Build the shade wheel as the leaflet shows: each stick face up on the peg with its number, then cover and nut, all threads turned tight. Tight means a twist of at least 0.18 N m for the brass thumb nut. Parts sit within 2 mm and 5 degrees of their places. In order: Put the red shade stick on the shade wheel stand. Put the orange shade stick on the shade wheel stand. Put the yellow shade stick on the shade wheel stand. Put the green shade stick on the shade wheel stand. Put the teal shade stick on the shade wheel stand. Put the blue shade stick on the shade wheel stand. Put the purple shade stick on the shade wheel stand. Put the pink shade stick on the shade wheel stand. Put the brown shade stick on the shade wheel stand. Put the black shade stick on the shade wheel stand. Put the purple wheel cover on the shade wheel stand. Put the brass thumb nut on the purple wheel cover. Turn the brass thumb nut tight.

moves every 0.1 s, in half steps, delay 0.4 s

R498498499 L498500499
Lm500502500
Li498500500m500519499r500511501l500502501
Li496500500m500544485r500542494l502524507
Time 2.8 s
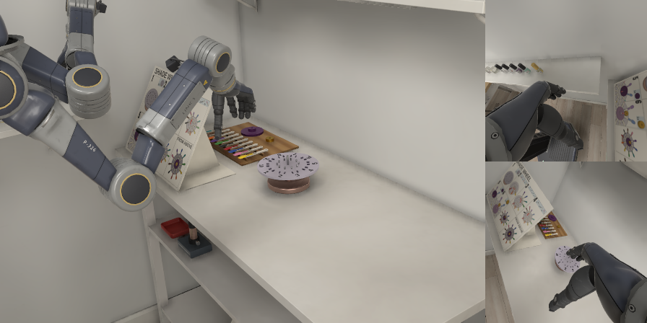C524 R479614554495599511537491593096t515488623i521606624m504606625r487607622l472604602e432615485 L381600620525596512591481462096t515512623i521394624m504394625r487393622l472396602e406583536

Li495500500m502556462r502564467l506554496
Lm502542456r503552448l507562468
Li498500500m502518468r502525456l504538454
Lm501504486l502512463
Lm500501494r500500495l500499483
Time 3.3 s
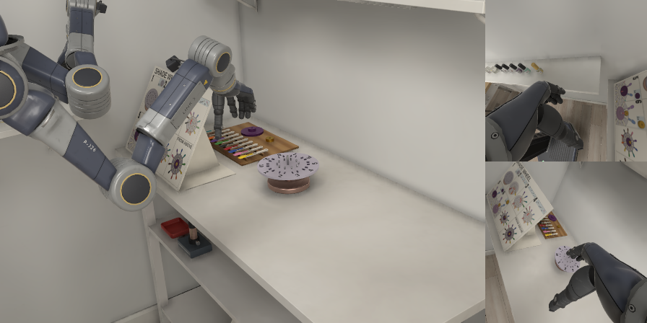C524 R479613554495599511537491593096t515488623i521606624m504606625r487607622l472604602e432615485 L381600620525596512591481462081t515512623i517394624m504438610r488436614l474422609e406583536

Lm500500496r500499495
Lm500500497 B500500498
B501502491
B503504482
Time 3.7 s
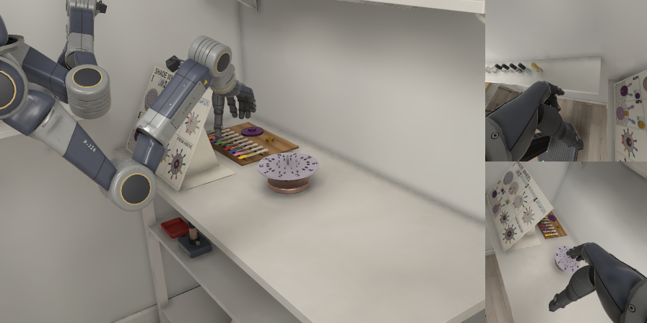C524 R480613554495599511537491593096t515488623i521606624m504606625r487607622l472604602e432615485 L381600620525596512591481462072t515512623i516395624m506456578r490461570l479461562e406583536

B504505474
B505506466
B507508458
B508510451
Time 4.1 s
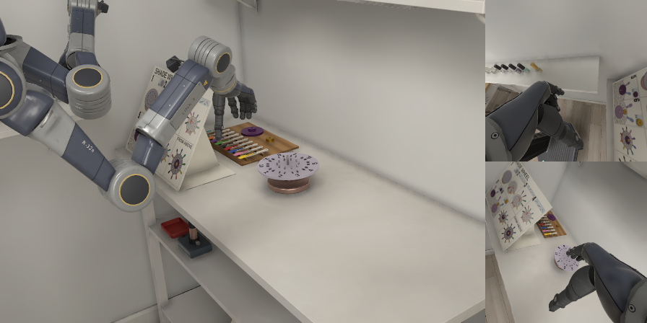C524 R481613551495599512539491591096t515488623i521606624m504606625r487607622l472604602e432615484 L385600619526596511590481460072t515512623i516394624m506456575r490460566l478461560e407583535

B509511445
B510511439
B511512433
L498498499 B511513429
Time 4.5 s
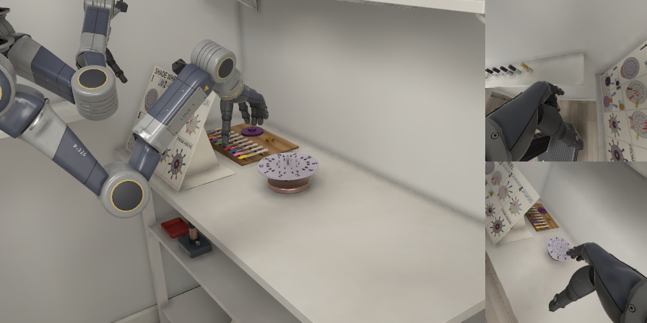C524 R486613541496599512549491587096t515488623i521606624m504606625r487607622l472604602e430615479 L398600619527596508585481451072t515512623i516394624m506456575r490460566l478461560e411583533

B512514426
B513514423
B513515421
B513515420
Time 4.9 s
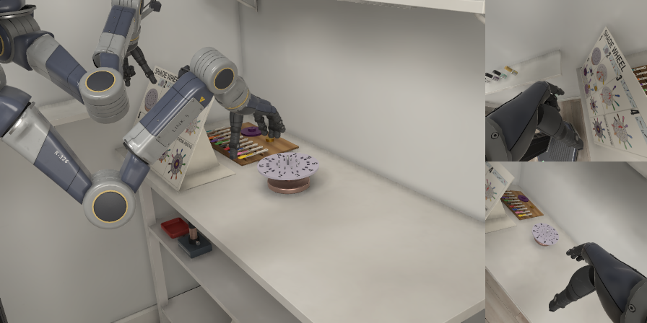C524 R493613519499599513565491575096t515488623i521606624m504606625r487607622l472604602e426615470 L422600613528596503573481435072t515512623i516394624m506456575r490460566l478461560e417583527

B513515420
B513514421
B513514424
B512514427
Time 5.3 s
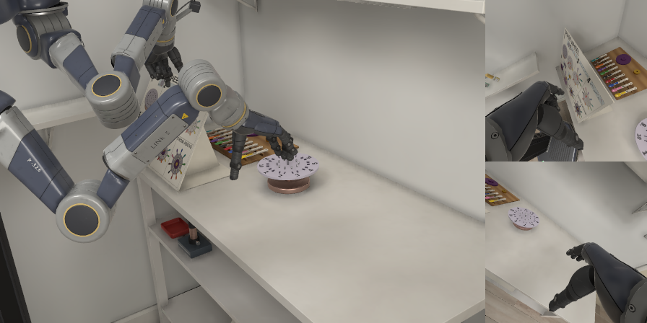C524 R496614492502599513581491558096t515488623i521606624m504606625r487607622l472604602e419615461 L449600600527596496556481419072t515512623i516394624m506456575r490460566l478461560e424583518

B511513431
B510512435
B510511440
B509510447
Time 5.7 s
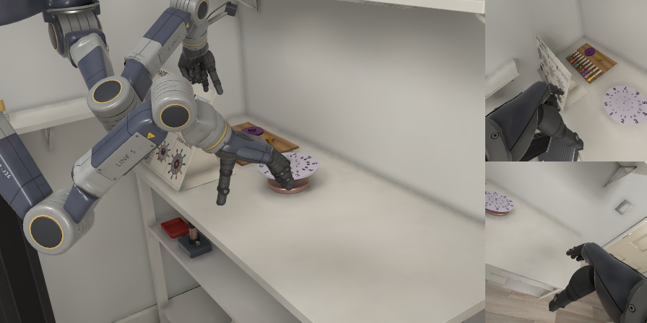C524 R491613464505599512593491536096t515488623i521606624m504606625r487607622l472604602e410615452 L472600581526596489535481408072t515512623i516394624m506456575r490460566l478461560e428583507

B507509454
B506508461
B505506469
B503504477
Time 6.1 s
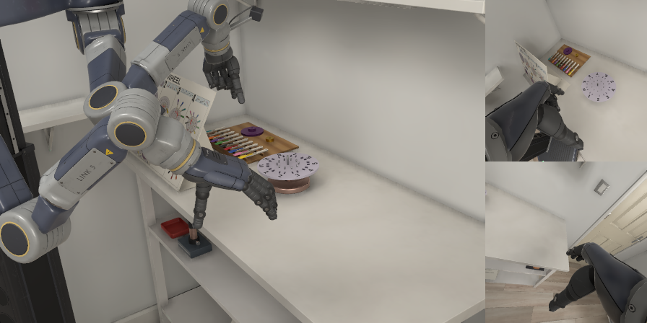C524 R483613444507599511598491517096t515488623i521606624m504606625r487607622l472604602e400615448 L487600562523596485516481403072t515512623i516394624m506456575r490460566l478461560e429583497

B502503485
hold
hold
hold
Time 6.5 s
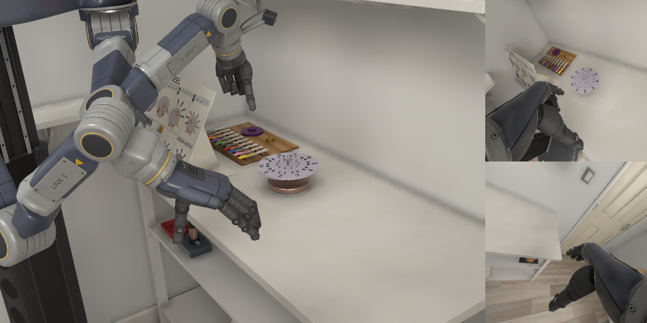C524 R476614432508599510599491506096t515488623i521606624m504606625r487607622l472604602e393615446 L494600549521596482504481402072t515512623i516394624m506456575r490460566l478461560e429583491

hold
hold
R498500501 L498500501
R498508501e502508499 L498508501e500510500
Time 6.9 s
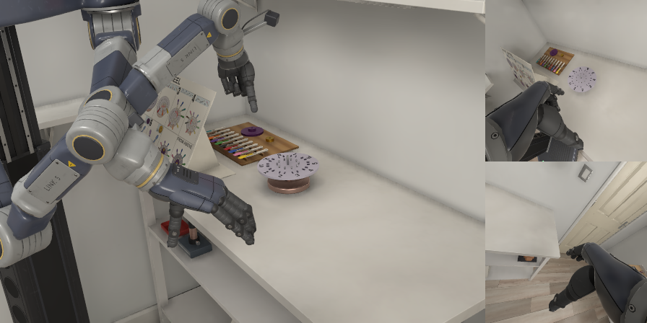C524 R475613431508599510600491504096t515488623i521606624m504606625r487607622l472604602e393615446 L495600547521596482503481402072t515512623i516394624m506456575r490460566l478461560e429583490

R498524501e502524499 L498524501e500526500
R499538503e500538500 L499538503e500538500
R499542503e500542500 L499544503e500542500
R498540501e502540499 L498540501e500542500
R498528501e503532498 L498528501e503534501
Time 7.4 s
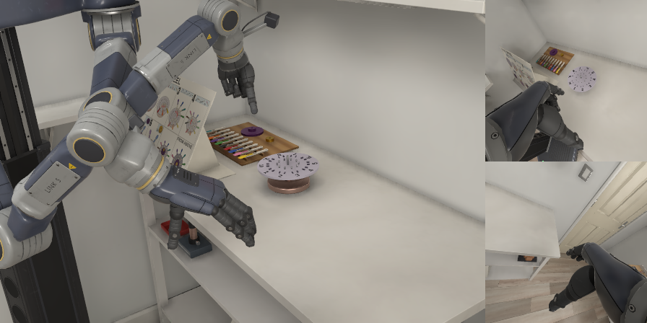C524 R475616431508599510600491505096t515488623i521606624m504606625r487607622l472604602e393618446 L495603547521596482503481402072t515512623i516394624m506456575r490460566l478461560e429586490

R497510502
hold
hold
hold
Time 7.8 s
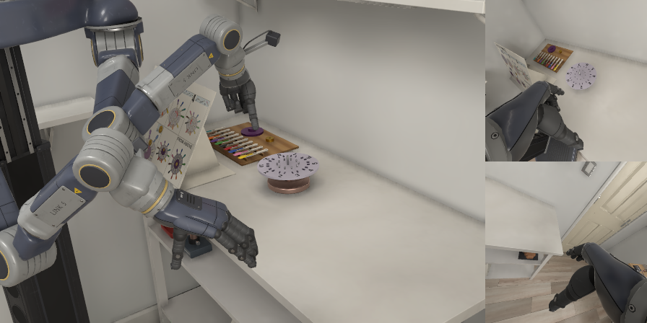C524 R476625431508599510600491504096t515488623i521606624m504606625r487607622l472604602e393625446 L495611547521596482503481402072t515512623i516394624m506456575r490460566l478461560e428593490

hold
hold
Le487472487
Le477440477
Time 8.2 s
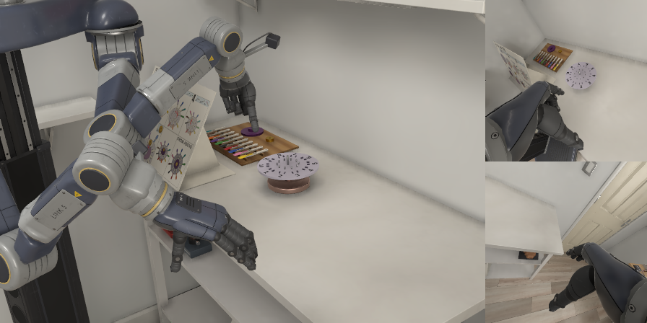C524 R475625431508599510600491504096t515488623i521606624m504606625r487607622l472604602e393627446 L495612547521596482503481402072t515512623i516394624m506456575r490460566l478461560e429595490

R498498501 Le475426478
Le478424483
Le478424487
L499500503e481422493
Le485424498
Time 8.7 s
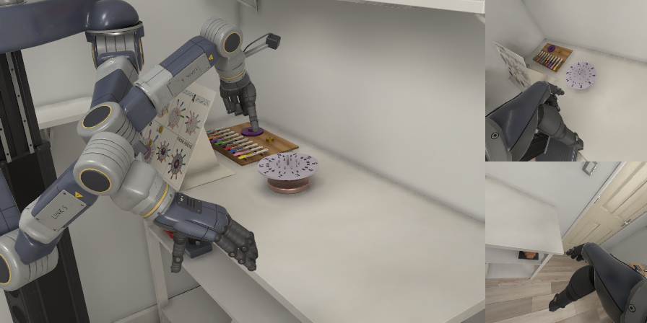C524 R475625431508599510600491504096t515488623i521606624m504606625r487607622l472604602e393627446 L495612547521596482503480402072t515512623i516394624m506456575r490460566l478461560e426588488

Le488426503
Le490430506
L498500501e494454506
Le497482502
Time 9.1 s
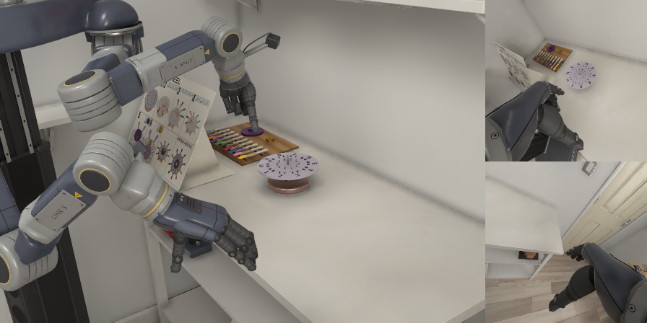C524 R475625431508599510600491504096t515488623i521606624m504606625r487607622l472604602e393627446 L495612547521596481503480402072t515512623i516394624m506456575r490460566l478461560e422570485

hold
hold
E501500
E513501
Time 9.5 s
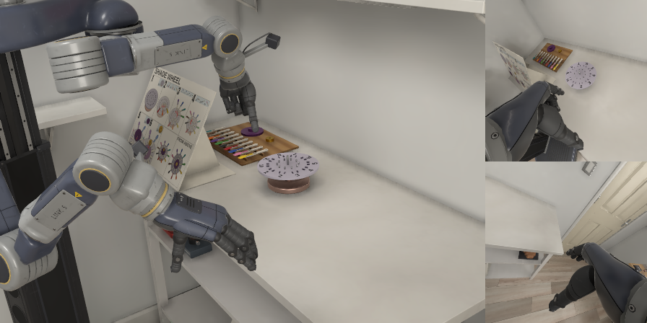C524 R475625431508599510600491504096t515488623i521606624m504606625r487607622l472604602e393627446 L495612547521596481503480402072t515512623i516394624m506456575r490460566l478461560e420556486

E538502
E570505
E602507
E627508
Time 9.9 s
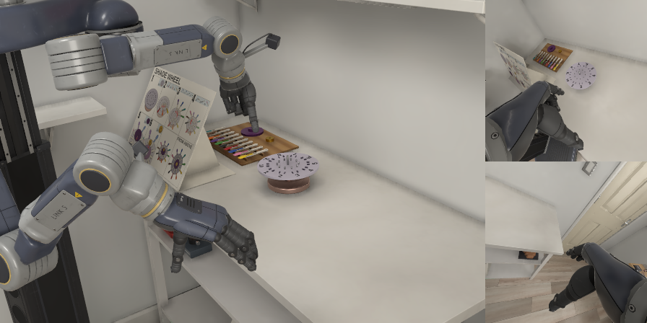C524 R475625431508599510600491504096t515488623i521606624m504606625r487607622l472604602e393627446 L495612547521596482503481402072t515512623i516394624m506456575r490460566l478461560e419555486

E643509
E647509
E641509
E624508
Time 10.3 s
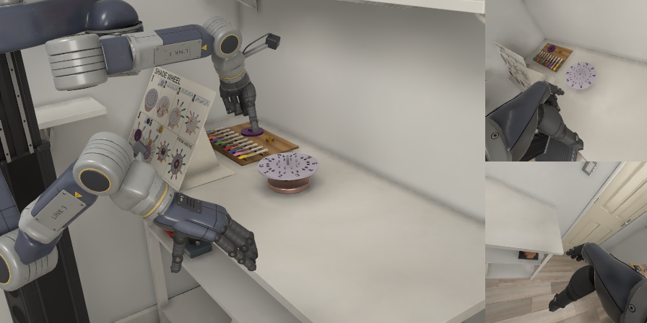C524 R475625431508599510600491504096t515488623i521606624m504606625r487607622l472604602e393627446 L495612547521596482503481402072t515512623i516394624m506456575r490460566l478461560e419555486

E597506
E563504
hold
hold
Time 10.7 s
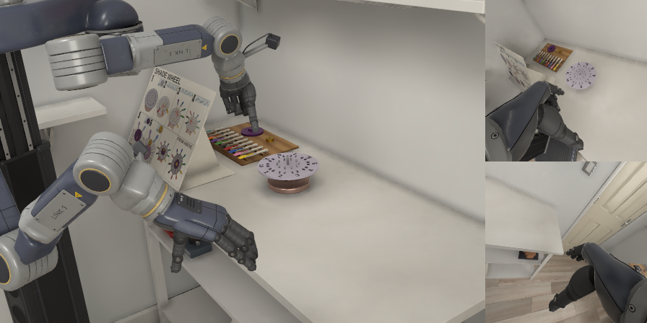C524 R475625431508599510600491504096t515488623i521606624m504606625r487607622l472604602e393627446 L495612547521596482503481402072t515512623i516394624m506456575r490460566l478461560e419555486

hold
hold
hold
hold
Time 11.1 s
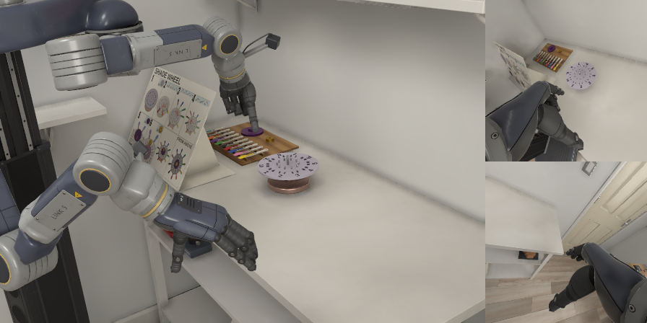C524 R475625431508599510600491504096t515488623i521606624m504606625r487607622l472604602e393627446 L495612547521596482503481402072t515512623i516394624m506456575r490460566l478461560e419555486

L497496503t500499500i500501500
L498486509t500491502i500509502e508508499
L499480520500498503500t500489501i500511501e521506500
L502500547503496505500t500485501i500515501
L506524570503494508500t500488500i500512500
L504534588502492510500t500489500i500512500
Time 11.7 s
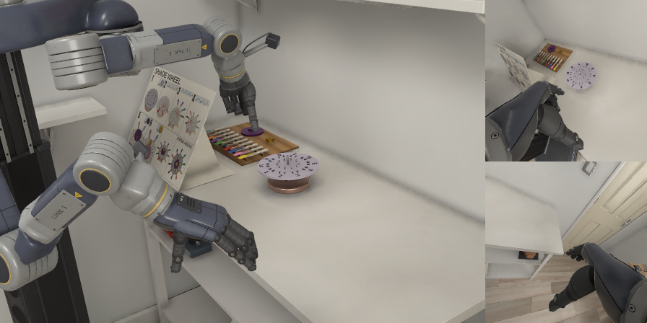C524 R475625431508599510600491504096t515488623i521606624m504606625r487607622l472604602e393627446 L495611548521596482503481402068t515510624i516397624m506456575r490460566l478461560e420556486

L503536595502492510500t500488500i500512500
L501534598502492510500t500488500i500512500
L501530598505490510500t500489500i500512500
L502528599505490510500t500491500i500512500e602520547
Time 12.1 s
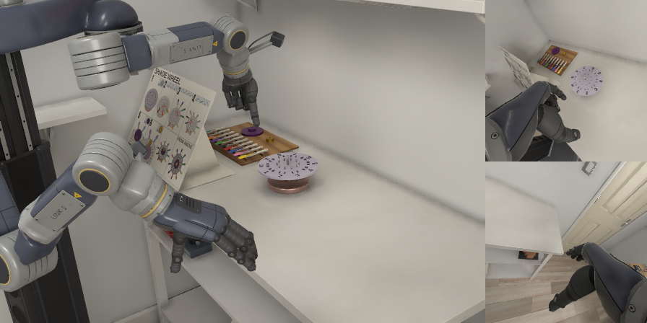C524 R475625431508599510600491504096t515488623i521606624m504606625r487607622l472604602e393627446 L495613559516597484508483402045t515495625i516413625m506456575r490460566l478461560e429556486

L504528598504490511500t500491500i500512500e600520559
L504530598502488513500t500491500i499505500e595522568
L504532598502486513500t500490500i500505500e587532571
L503536595502486513500t500491498i501511497m500500499r500500499l501500499e577538576
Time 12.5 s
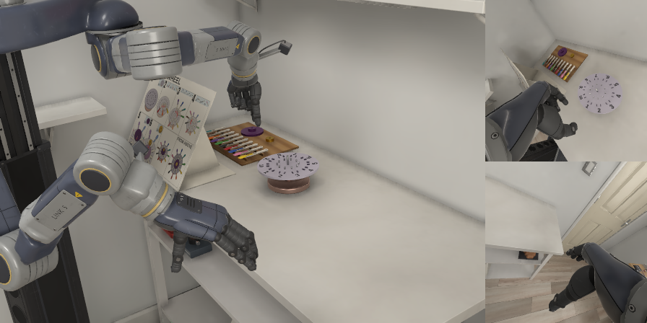C524 R475625431508599510600491504096t515488623i521606624m504606625r487607622l472604602e393627446 L496621581509599487516486402024t515482625i516428626m506456575r490460566l478461560e452555493

L499540594502484513500t500498500i500503500m500500499e567544578
L490540592502484513500t501492498i501508498
L482538589504484511500t501483494i502514494m500500497r500500497l500500498
L472536589503486508500t500500501i500497501m500500501r500500501l500500501
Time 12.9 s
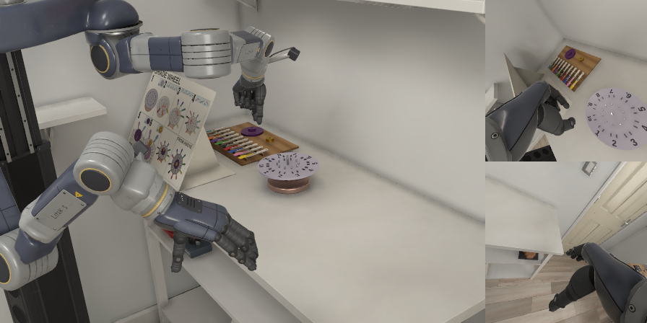C524 R476625431508599510600491504096t515488623i521606624m504606625r487607622l472604602e393627446 L497628603500599489526489404009t515471625i515436626m506456575r490460566l478461560e474560508

L466532589502488507500t499506502r500500501l500500501
L460530590502488507500i498490503m500500502
L457530587503490505500
L456532586505492504500
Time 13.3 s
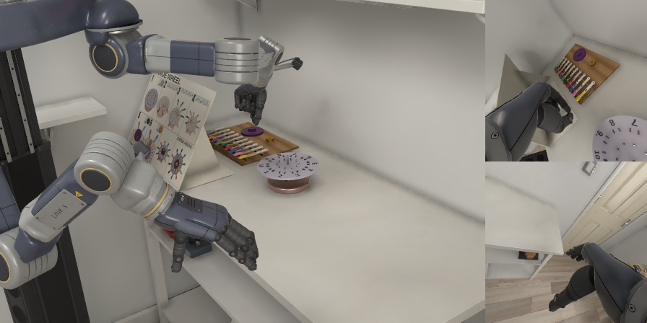C524 R476625431508599510600491504096t515488623i521606624m504606625r487607622l472604602e392627446 L495637624492599490539494408000t516460622i517449622m506456572r490460564l479461558e487570527

L457538581503492503500
L461550577502492504500
L464560567502494504500
L475562545
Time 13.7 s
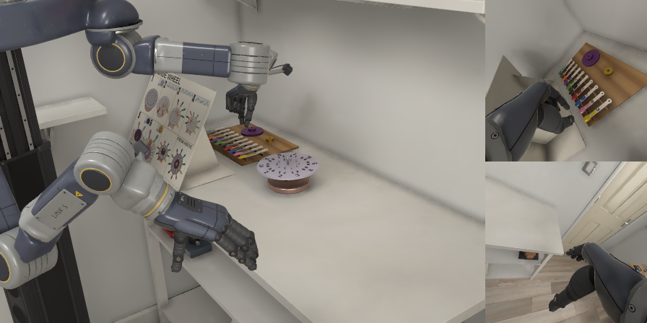C524 R476625431508599510600491504096t515488623i521606624m504606625r487607622l472604602e392627446 L486645644488599490546497412005t515468624i515439625m506456574r490460566l479461560e493576547

L486558522503498500500
L492544509
L496530502
L498516499
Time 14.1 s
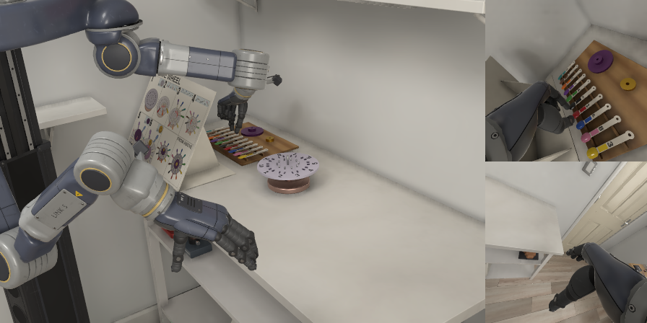C524 R476625431508599510600491505096t515488623i521606624m504606625r487607622l472604602e392627446 L478659661485598490551499414005t515468624i515438625m506456574r490460566l479461560e492586567

hold
hold
hold
hold
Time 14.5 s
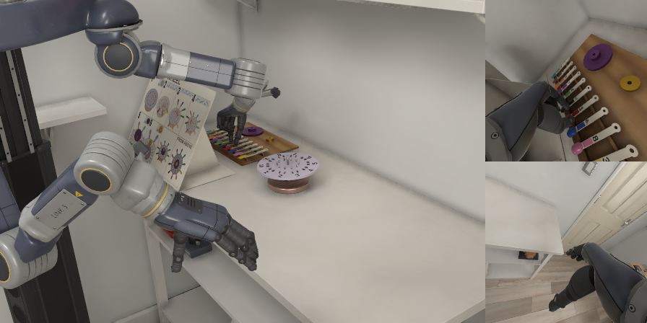C524 R476625431508599510600491504096t515488623i521606624m504606625r487607622l472604602e392627446 L477666662485598491552500414005t515468624i515438625m506456574r490460566l479461560e491591569

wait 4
L496498499
hold
hold
L497498500
hold
L497500500
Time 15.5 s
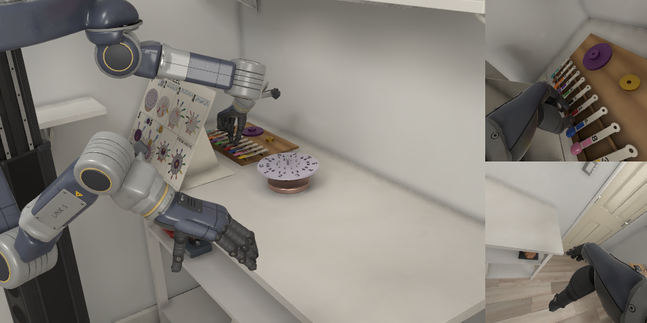C524 R476625431508599510600491504096t515488623i521606624m504606625r487607622l472604602e392627446 L477667662485598491552500414005t515468624i515438625m506456574r490460566l479461560e491591569

L497508500
L496518499
L496518499500498500500
L497514500
hold
L498500499
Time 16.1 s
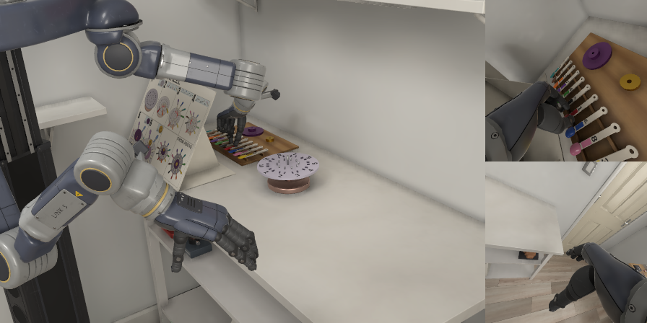C524 R476625431508599510600491504096t515488623i521606624m504606625r487607622l472604602e392627446 L477669662485598491552500414005t515468624i515438625m506456574r490460566l479461560e490592569

hold
hold
Lt500495500i500504500
Li501505500
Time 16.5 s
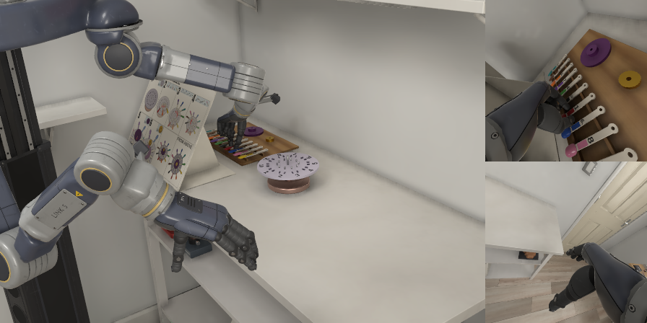C524 R476625431508599510600491504096t515488623i521606624m504606625r487607622l472604602e392627446 L477671662485598491552500415005t515468624i515438625m506456574r490460566l479461560e490594570

Lt500495500i501505500
Li500504500
Lt500496498i500504498m500500499r500500499l500500499
Lt501493497i501507497m500500497r500500497l500500497
Ll501500497
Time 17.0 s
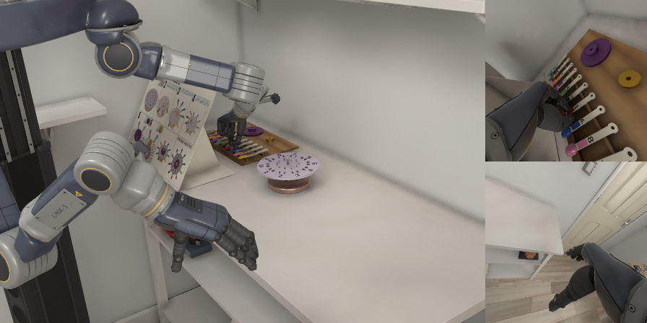C524 R476625431508599510600491504096t515488623i521606624m504606625r487607622l472604602e392627446 L477671662485598491552500415001t515464625i516441626m506456574r490460566l479461560e490594570

Lt501492498i501507498m500500497r500500497
Lm500500497r500500497l501499498
Lm500500497l500500498
Lm500500497r500500497l500500498
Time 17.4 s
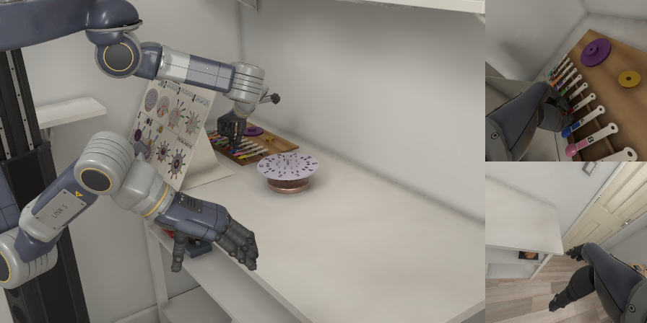C524 R476625431508599510600491504096t515488623i521606624m504606625r487607622l472604602e392627446 L477671662485598491552500415000t515464624i516443625m506456573r490460564l478461558e490594570

Lm500500497r500499498l501501500
hold
hold
hold
hold
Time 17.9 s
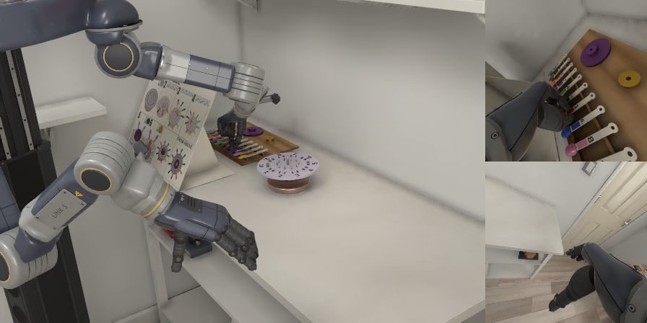C524 R476625431508599510600491504096t515488623i521606624m504606625r487607622l472604602e392627446 L477671662485598491552500415000t515463624i516442625m506456568r490460560l479461555e490594570

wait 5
L498480499
L502460494
L516454472
L530460447
L543468429
L547474420500498500500e501494425
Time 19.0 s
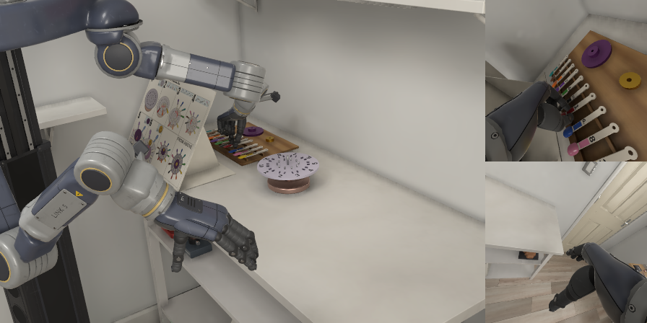C524 R476625431508599510600491504096t515488623i521606624m504606625r487607622l472604602e392627446 L477668661485598491552500415000t515463624i516442625m507456567r490459560l479461555e490593569

L547472417
L543470416
L539468415
L531470414497498500500
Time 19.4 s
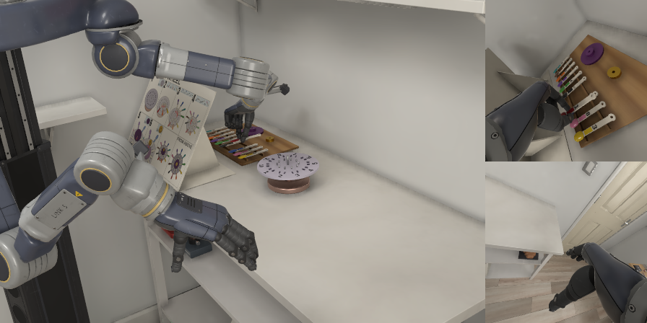C524 R476625431508599510600491504096t515488623i521606624m504606625r487607622l472604602e392627446 L485660649485599491552500415000t515463624i516442625m507456567r490459560l479461555e492588558

L525474409
L516482404
L506492400
L498498401
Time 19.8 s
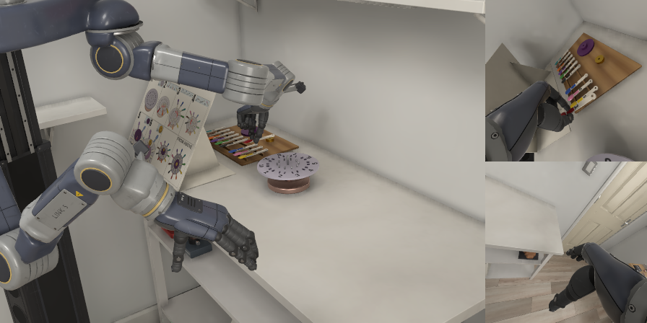C524 R476625431508599510600491505096t515488623i521606624m504606625r487607622l472604602e393627446 L496653627485599491553500415000t515463624i516442625m507456567r490459560l479461555e490583537

L492500401500498500500
L488502403
L488504416499498502500
L490506434499498502500
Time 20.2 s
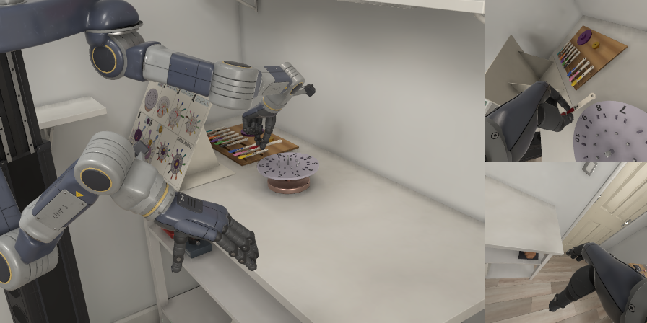C524 R476625431508599510600491504096t515488623i521606624m504606625r487607622l472604602e393627446 L498651605485599491554500416000t515463624i516442625m507456567r490459560l479461555e482581520

L494514461
L497520485
L498514496
hold
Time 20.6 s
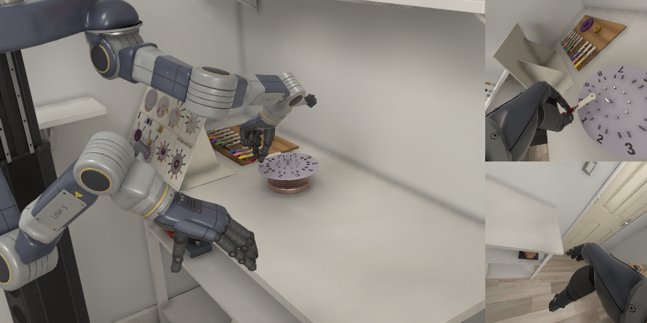C524 R476625431508599510600491504096t515488623i521606624m504606625r487607622l472604602e393627446 L496652586485599491555501416000t515463624i516442625m507456567r490459560l479461555e472580507

L499500502
hold
hold
L497502500499496502500
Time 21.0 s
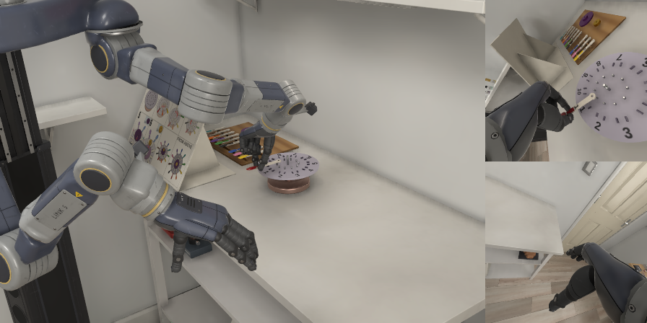C524 R476625431508599510600491505096t515488623i521606624m504606625r487607622l472604602e393627446 L496655584485598491555500417000t515463624i516442625m507456567r490459560l479461555e471581507

L498504499497494503500
L498504499499496504500
L498504499500496503500
L498502499
hold
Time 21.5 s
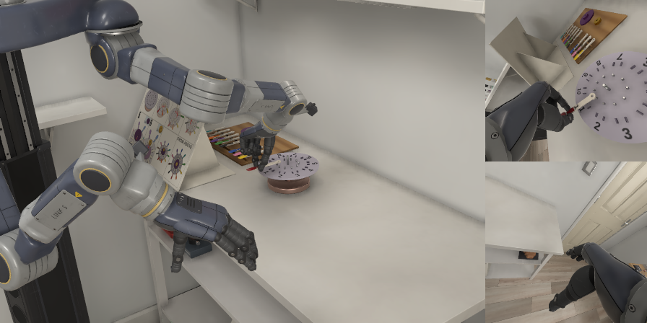C524 R476625431508599510600491504096t515488623i521606624m504606625r487607622l472604602e393627446 L496655584484598489557500418000t515463624i516442625m507456567r490459560l479461555e472581508

hold
hold
hold
L500500500
L500502500502502501500
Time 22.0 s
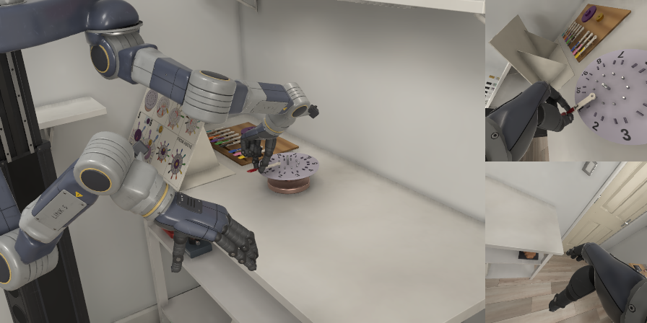C524 R476625431508599510600491504096t515488623i521606624m504606625r487607622l472604602e393627446 L496656584483598489558501419000t515463624i516442625m507456567r490459560l479461555e473582509

L497506500
L497508500
L500506500
L500502503
L500502503
L500502503
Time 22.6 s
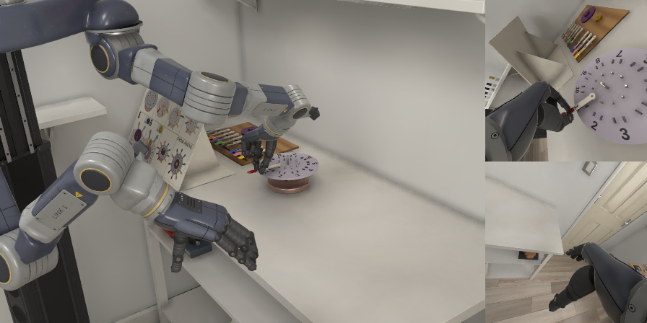C524 R476625431508599510600491504096t515488623i521606624m504606625r487607622l472604602e393627446 L496657584482598490558502418000t515463624i516442625m507456567r490459560l479461555e473583509

L499504502497500503500
L497506500496500505500
hold
hold
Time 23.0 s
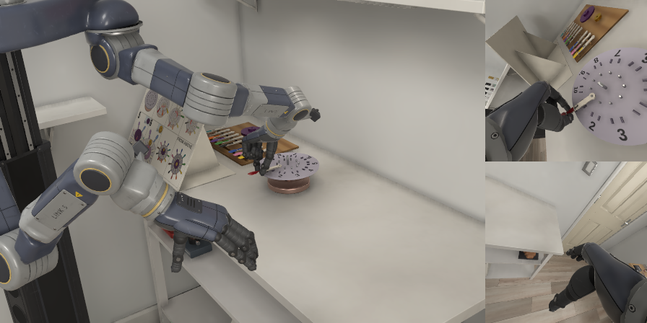C524 R476625431508599510600491504096t515488623i521606624m504606625r487607622l472604602e393627446 L497658584482598490558502418000t515463624i516442625m507456567r490459560l479461555e473583509

hold
L498500499
L498502499502500501500
L499504502496500507500
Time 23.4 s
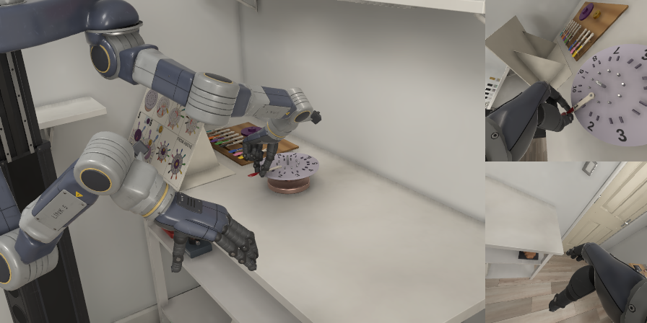C524 R476625431508599510600491504096t515488623i521606624m504606625r487607622l472604602e393627446 L497659584480597488558502418000t515463624i516442625m507456567r490459560l479461555e474584510

L500502503492500512500
hold
L497498500497500503500
hold
hold
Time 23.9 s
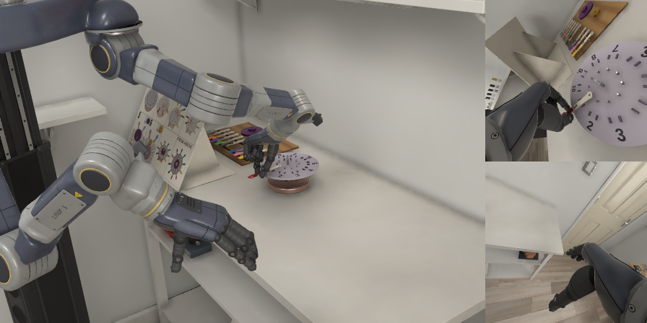C524 R476625431508599510600491504096t515488623i521606624m504606625r487607622l472604602e393627446 L497660584475596486558503418000t515463624i516442625m507456567r490459560l479461555e476584513

hold
Lt501495498i501505498
L499498502t500498500i500502500
L499496502t500501500i500499500
